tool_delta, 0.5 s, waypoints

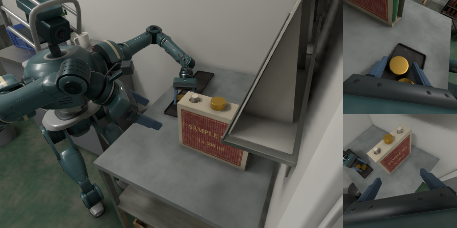R -81 368 470, 66 71 25, 36 -1 -93, 105. L 17 627 858, -15 64 -75, -98 0 20, 66. Base. Camera 656, -4 63 78, 100 6 0

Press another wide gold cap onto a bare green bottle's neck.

R500500500 L500500500500500500472 B500500500
